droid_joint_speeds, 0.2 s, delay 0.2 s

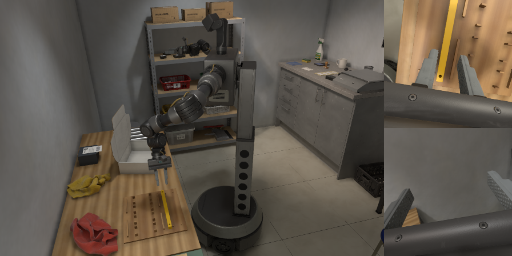R joints 11 70 26 139 -55 -37 -70, 517 -445 534, 100 5 -7, 5 -100 -3, 110. L joints 94 87 -124 105 -75 -23 43, 264 664 125, -15 33 -93, 92 40 0, 30. Torso joints 858. Base. Camera -136 1705 964, 20 -87 -45, -98 -20 -4

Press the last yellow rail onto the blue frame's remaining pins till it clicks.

[0.00, 0.00, 0.00, 0.00, 0.00, 0.00, 0.00, 0.00, -0.01, 0.02, 0.00, -0.05, 0.03, 0.03, -0.06, 0.73, 0.000, 0.000, 0.000, 0.00]
